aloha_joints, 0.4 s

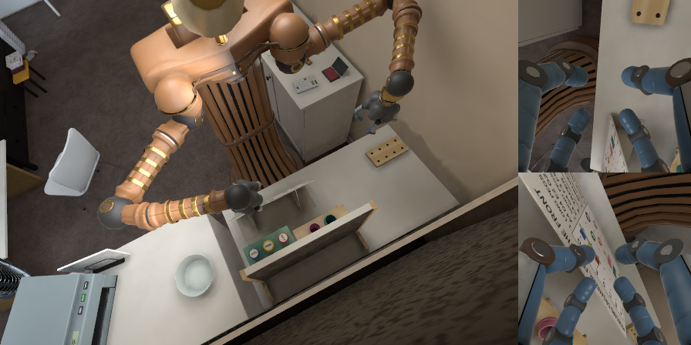R joints 58 96 -83 127 118 -93 -36, 444 -199 1135, -32 8 -94, -25 95 17, 39, tips 0 -29 179, 30 0 179, 0 30 179, -30 0 179. L joints 85 104 -85 129 111 -95 -89, 428 416 1140, -21 3 -98, 67 73 -13, 59, tips 0 40 179, 39 0 179, 0 -39 179, -39 0 179. Torso joints 354. Base. Camera 854 -187 2141, -43 7 -90, 48 86 -17
[1.475, 1.811, -1.479, 2.255, 1.943, -1.662, -1.545, 0.30, 0.000, 0.040, 0.179, 0.039, 0.000, 0.179, 0.000, -0.039, 0.179, -0.039, 0.000, 0.179, 1.015, 1.682, -1.453, 2.223, 2.068, -1.627, -0.628, 0.20, 0.000, -0.029, 0.179, 0.030, 0.000, 0.179, 0.000, 0.030, 0.179, -0.030, 0.000, 0.179, 0.354, 0.000, 0.000, 0.000]

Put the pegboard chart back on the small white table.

[1.473, 1.811, -1.480, 2.253, 1.942, -1.662, -1.544, 0.30, 0.000, 0.039, 0.179, 0.038, 0.000, 0.179, 0.000, -0.040, 0.178, -0.040, 0.000, 0.179, 1.266, 1.773, -1.356, 2.317, 2.178, -1.638, -0.445, 0.20, 0.000, -0.030, 0.179, 0.030, 0.000, 0.179, 0.000, 0.030, 0.179, -0.030, 0.000, 0.179, 0.354, 0.000, 0.000, 0.000]
